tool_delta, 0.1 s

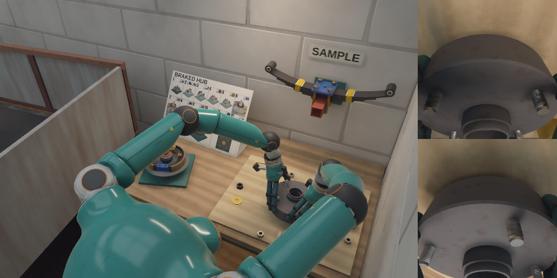R 304 957 829, -15 97 21, -79 1 -61, 126, tips 0 -78 144, 12 65 149, -12 79 144. L 226 954 902, 22 97 -12, 52 -1 85, 126, tips 0 79 143, 12 -67 148, -12 -81 142. Base. Camera 1010, -2 61 79, 100 4 0

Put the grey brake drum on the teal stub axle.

R473506487501497499492t500539508i500478503m500465509 L489497484499498501495t500461508i500524505m500535510 B500500500
